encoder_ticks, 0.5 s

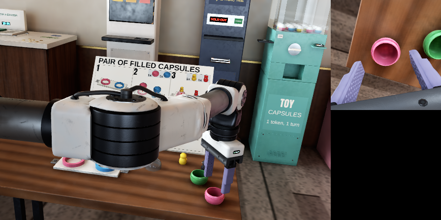R joints 82 93 -96 80 -86 85 -143, 682 -402 64, 0 0 -100, 64 77 0, 68. Torso joints 628. Base. Camera -12 -558 497, 86 38 -35, 43 -90 6
2980,3100,955,2954,1068,3010,422,68,628,0,0,2048

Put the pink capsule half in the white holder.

2978,3087,942,2951,1055,2994,421,68,628,0,0,2048
